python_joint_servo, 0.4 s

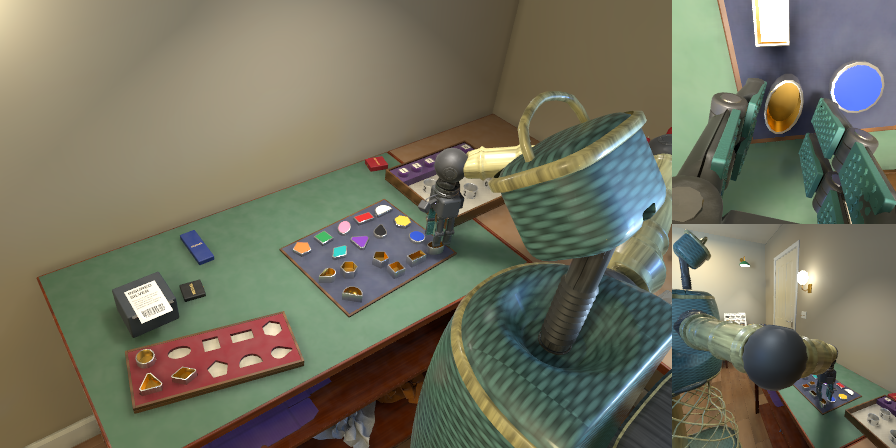R joints 115 79 49 113 88 73 -31, 599 -509 70, 0 0 -100, 89 -45 0, 39. Torso joints 642. Camera -117 576 1156, 55 -53 -65, -67 -75 4
arm.servo_j([2.014, 1.379, 0.850, 1.976, 1.536, 1.281, -0.533])
arm.gripper.move(0.039)
torso.move(0.642)

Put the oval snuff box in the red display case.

arm.servo_j([1.989, 1.368, 0.832, 1.969, 1.521, 1.241, -0.527])
